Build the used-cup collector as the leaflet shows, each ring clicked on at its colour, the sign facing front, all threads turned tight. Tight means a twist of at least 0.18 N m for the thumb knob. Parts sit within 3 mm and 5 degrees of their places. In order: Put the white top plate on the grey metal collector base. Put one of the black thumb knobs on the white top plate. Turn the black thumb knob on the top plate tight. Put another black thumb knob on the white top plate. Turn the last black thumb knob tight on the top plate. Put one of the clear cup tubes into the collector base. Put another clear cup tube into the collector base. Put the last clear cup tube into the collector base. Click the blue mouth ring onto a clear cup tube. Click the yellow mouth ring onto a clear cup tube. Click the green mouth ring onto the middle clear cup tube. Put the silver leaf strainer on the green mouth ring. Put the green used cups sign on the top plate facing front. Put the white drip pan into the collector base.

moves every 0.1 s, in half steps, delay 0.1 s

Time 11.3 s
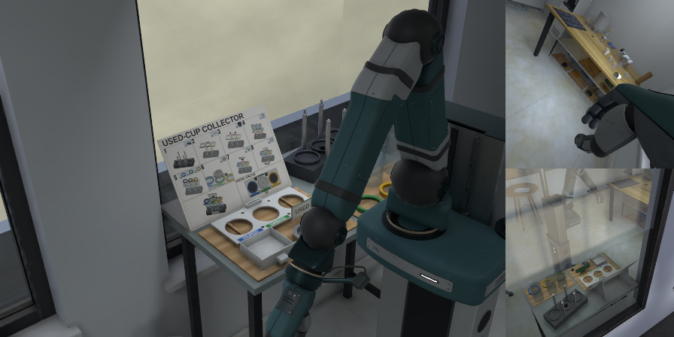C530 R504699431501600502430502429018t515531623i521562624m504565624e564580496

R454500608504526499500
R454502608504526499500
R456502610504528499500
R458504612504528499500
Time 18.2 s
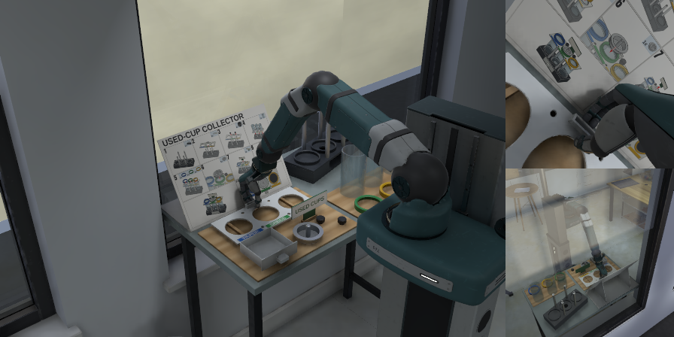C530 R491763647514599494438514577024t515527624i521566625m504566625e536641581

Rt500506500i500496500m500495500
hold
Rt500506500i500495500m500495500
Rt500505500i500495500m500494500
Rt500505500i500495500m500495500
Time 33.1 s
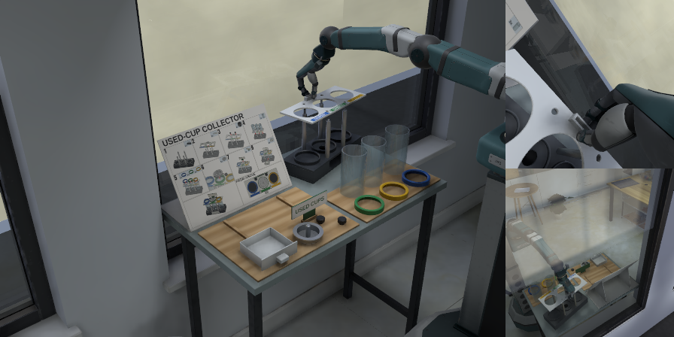C530 R543710738518598495423518561008t515536624i520558624m504559625e620646662

R502498500500498498500
R502500500t504533484i499481491m501488494
R502504498500498498500t504534483i499480491
R500504498502496498500t504535482m500487493
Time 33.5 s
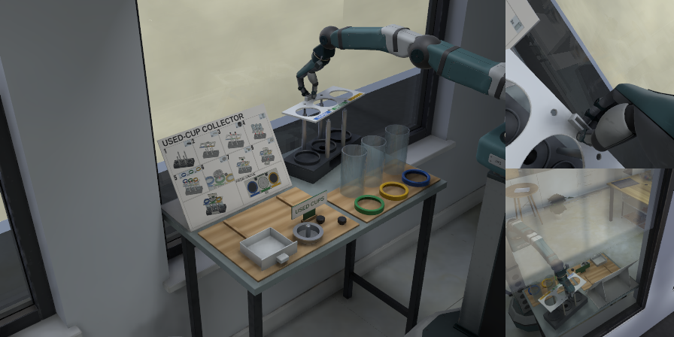C530 R543710738519598495422518560007t515536624i522558624m505559625e620646662

R500502498
R502502498502498500500t504538480m500485492
R502504500502496500500i491486493
R502504500
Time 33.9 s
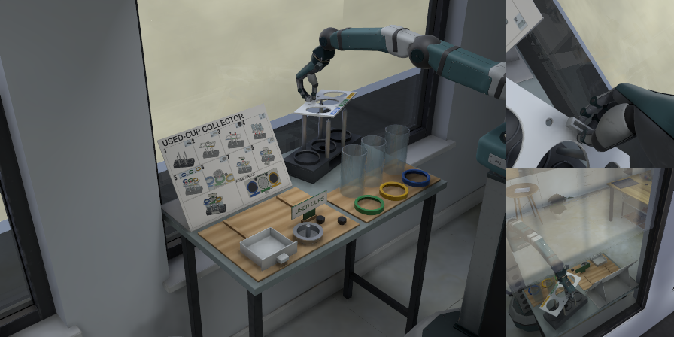C530 R543711737520598497421517559007t514535625i528554623m505560625e620645662

R502508500500498498500t508538480i493484492
R500508500i499481491
R500510500
R502510498i504479491m500487494
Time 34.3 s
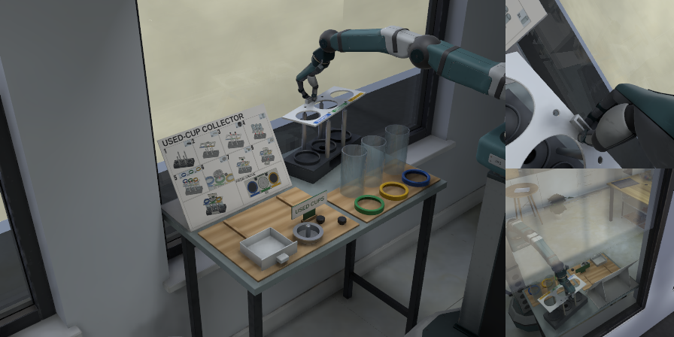C530 R543713738520598498420518558007t513536624i516558624m505558624e619647662

R502514498
R502518500
R500500500
hold
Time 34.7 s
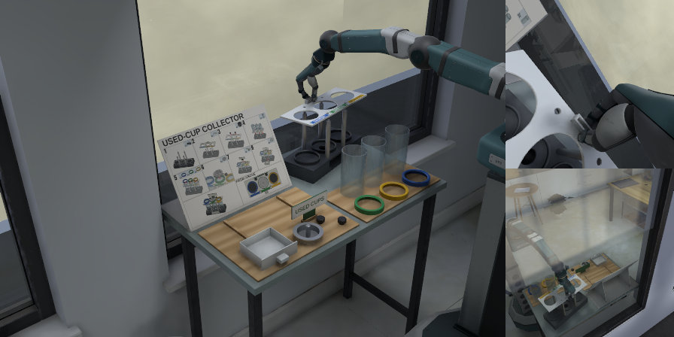C530 R543713737520598498420517558007t513536624i516558624m504558625e619647662

hold
Ri503478490
hold
hold
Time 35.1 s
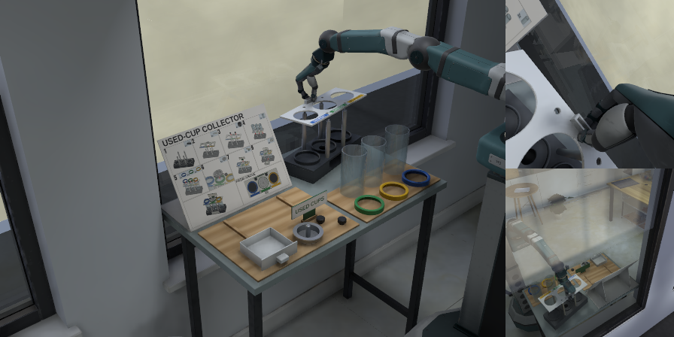C530 R543713737520598498420518558007t514536624i519558625m504558625e619647662

R504490499
R504484497i495480490
R504482497
R502484500
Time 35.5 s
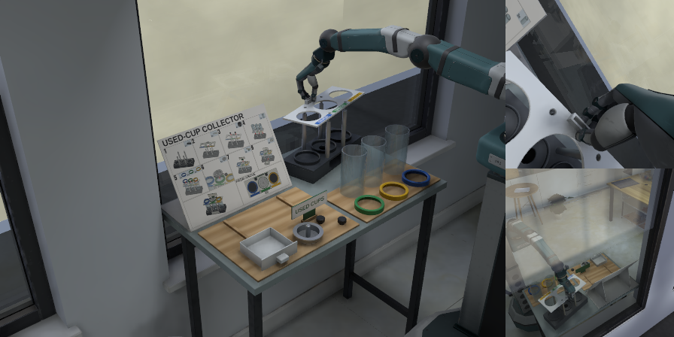C530 R544712738520598498420518558007t517536625i525557625m504557624e620646662

hold
hold
hold
hold
R500502500500502502500
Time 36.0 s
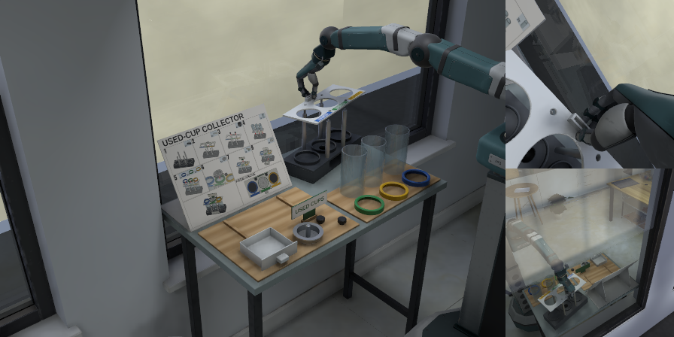C530 R544710738520598498420518558007t517536625i524558625m504557624e620645662

R500504500
R502506500502500502500
R500508502502500502500
R500508500
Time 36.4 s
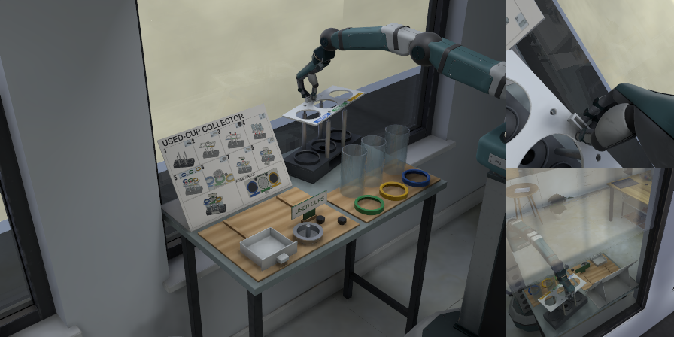C530 R543711738519598499420516558007t517536625i524558625m504557624e620643662

R500510500500502502500
R502510500
R502510500500500500500
R500510500
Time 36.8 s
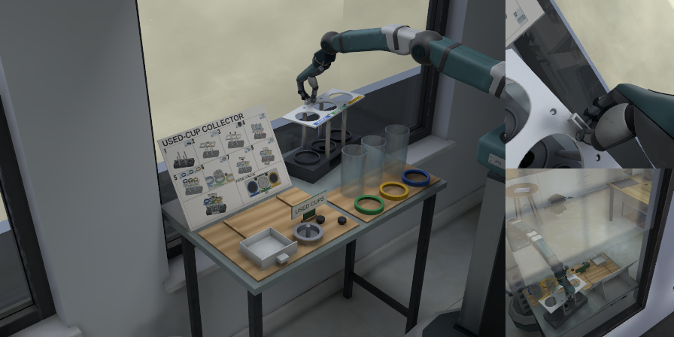C530 R543714738517598499421514559007t517536625i524558625m504557624e620643662

R500510500
R502508500
R502510500
R500510500
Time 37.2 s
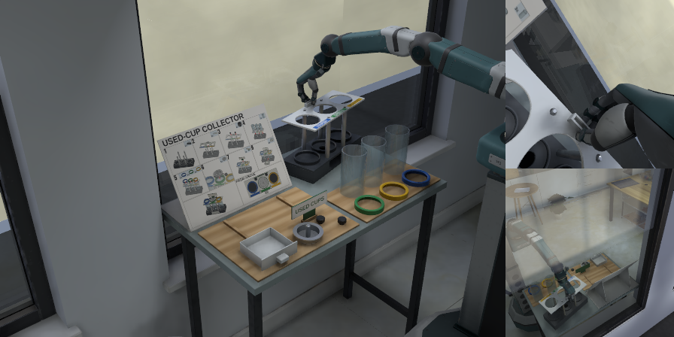C530 R543716738518598499421515559007t517536625i524558624m504557624e620644662

R500508500
hold
hold
R502504500t502520493i497489496m500494498
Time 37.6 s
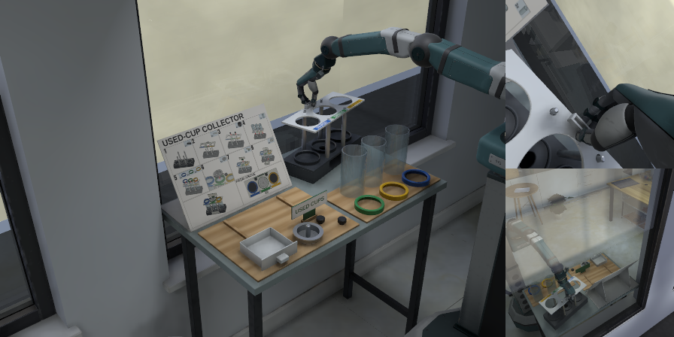C530 R543717738517598499421514559007t517536625i524557624m504557624e620645662

Rt500501500i500500501m500499500
Rt500498500i501502500m500502500
Rt500497500i501504500m500504500
Rt500491499i500510500m500510500
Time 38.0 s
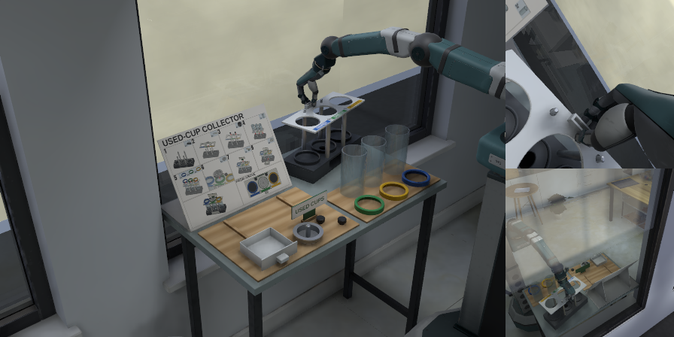C530 R543717738518598499421515559011t516533625i524559625m504558625e620644662

Rt499491499i500511500m500510500
Rt499494499i498507500m500505500
Rt499499500i498500500m500501501
R500492500
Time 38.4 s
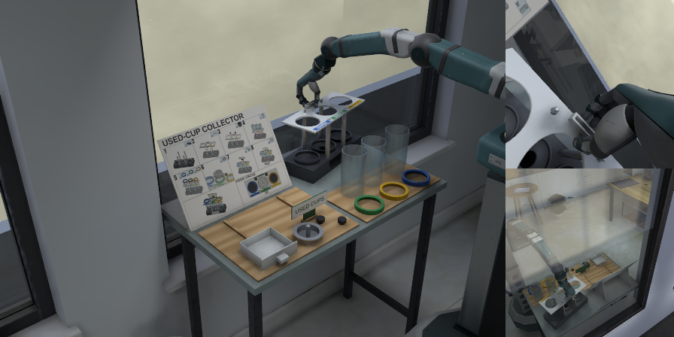C530 R544718738518598499421515559029t516525624i523569625m504568625e620645662

R500478500
R500462500i499499500
R500450498
R500450498
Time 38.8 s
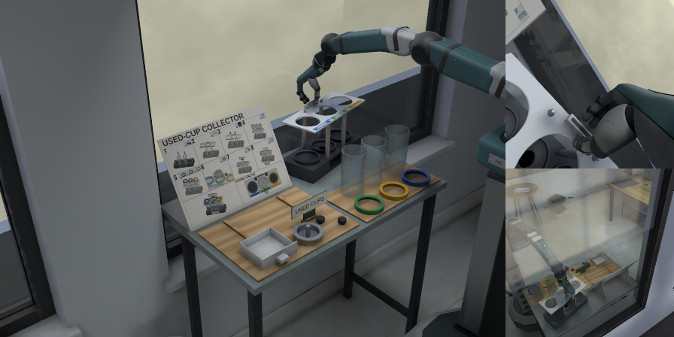C530 R544712738518598499421515559027t515526624i521567625m504567626e620641661

R500462500
R500474500
hold
R500498500
